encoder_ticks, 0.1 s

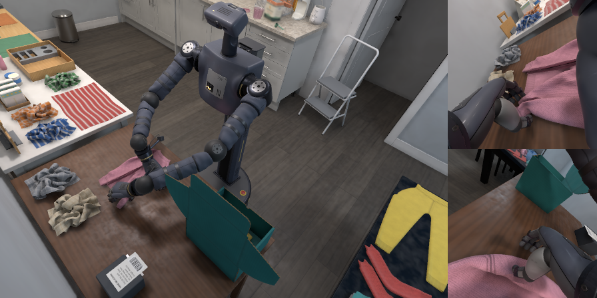R joints 52 7 -61 67 73 -67 -45, 531 79 18, -3 -1 -100, 1 100 -1, 45, tips 15 16 124, 21 77 125, 4 77 125, -13 77 121, -28 79 109. L joints 63 9 -62 33 96 -51 -57, 700 47 19, 2 -14 -99, -49 86 -13, 42, tips 15 -18 124, 21 -76 125, 4 -75 125, -13 -76 122, -28 -78 110. Torso joints 704. Base. Camera 959 757 1057, -56 -43 -71, -69 72 11
2641,2128,1355,2810,2881,1284,1535,45,15,16,124,21,77,125,4,77,125,-13,77,121,-28,79,109,2767,2151,1343,2418,3135,1468,1397,42,15,-18,124,21,-76,125,4,-75,125,-13,-76,122,-28,-78,110,704,0,0,2048

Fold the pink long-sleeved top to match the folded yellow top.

2639,2131,1356,2811,2882,1285,1533,35,15,22,124,21,72,125,4,72,125,-13,73,121,-28,74,109,2768,2149,1344,2415,3136,1467,1394,34,15,-23,124,21,-72,125,4,-72,125,-13,-72,122,-28,-75,110,704,0,0,2048
